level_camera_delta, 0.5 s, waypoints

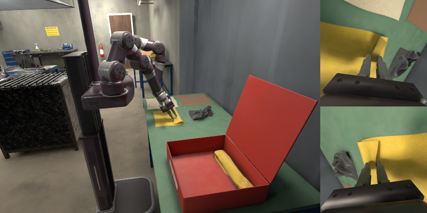R 74 590 1181, 48 87 6, -87 49 -11, 20. L 58 590 1299, 48 87 6, 87 -48 11, 20. Base. Camera 631, -2 40 92, 100 4 0

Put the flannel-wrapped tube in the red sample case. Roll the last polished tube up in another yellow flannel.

R489490499499500503500 L490490498500500503500
